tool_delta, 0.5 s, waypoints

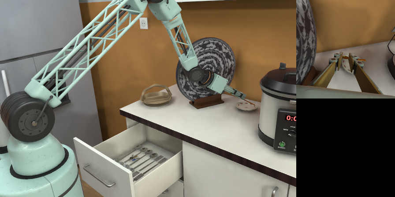R 464 572 1354, 79 54 28, 33 0 -94, 27. Camera 935, -3 38 93, 100 8 0

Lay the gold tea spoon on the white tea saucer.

R482502512500506500495
